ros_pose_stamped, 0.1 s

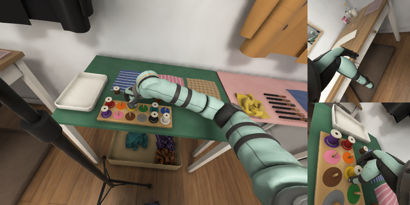R 605 -92 47, 0 0 -100, 92 38 0, 48, tips 13 9 105, 17 70 105, 3 70 105. L 432 529 167, 0 -1 -100, -71 -70 0, 81, tips 13 10 103, 18 -89 104, 3 -89 105. Base. Head -20 32. Camera 241 -29 485, 59 -29 -75, -32 -94 11
right_pose: {position: {x: 0.6051, y: -0.0923, z: 0.0474}, orientation: {x: -0.556, y: -0.831, z: 0.001, w: 0.000}}
right_gripper: {position: 0.0480}
right_thumb: {thumb_x: 0.0127, thumb_y: 0.0090, thumb_z: 0.1046}
right_index: {index_x: 0.0174, index_y: 0.0696, index_z: 0.1054}
right_middle: {middle_x: 0.0032, middle_y: 0.0697, middle_z: 0.1050}
left_pose: {position: {x: 0.4318, y: 0.5290, z: 0.1665}, orientation: {x: 0.923, y: -0.384, z: 0.002, w: 0.002}}
left_gripper: {position: 0.0806}
left_thumb: {thumb_x: 0.0127, thumb_y: 0.0103, thumb_z: 0.1033}
left_index: {index_x: 0.0178, index_y: -0.0890, index_z: 0.1043}
left_middle: {middle_x: 0.0034, middle_y: -0.0895, middle_z: 0.1053}
base: {forward: 0.0000, left: 0.0000, turn_left: 0.000}
head: {pan: -0.347, tilt: 0.559}

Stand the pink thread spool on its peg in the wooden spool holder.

right_pose: {position: {x: 0.6048, y: -0.0922, z: 0.0508}, orientation: {x: -0.556, y: -0.831, z: 0.000, w: 0.001}}
right_gripper: {position: 0.0483}
right_thumb: {thumb_x: 0.0124, thumb_y: 0.0085, thumb_z: 0.1046}
right_index: {index_x: 0.0173, index_y: 0.0698, index_z: 0.1054}
right_middle: {middle_x: 0.0032, middle_y: 0.0697, middle_z: 0.1049}
left_pose: {position: {x: 0.4318, y: 0.5289, z: 0.1666}, orientation: {x: 0.923, y: -0.384, z: 0.002, w: 0.002}}
base: {forward: 0.0000, left: 0.0001, turn_left: 0.000}
head: {pan: -0.346, tilt: 0.560}
